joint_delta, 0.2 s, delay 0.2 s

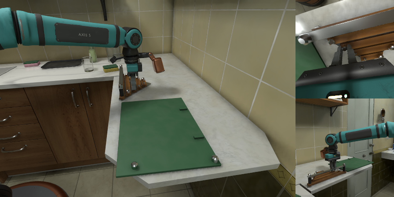R joints -6 7 93 0 79 29, 725 66 944, 0 0 -100, 40 91 0, 16. Camera 424 -580 1270, 44 75 -49, 85 -52 -3

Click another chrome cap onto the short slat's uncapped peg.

R500500495500506500510
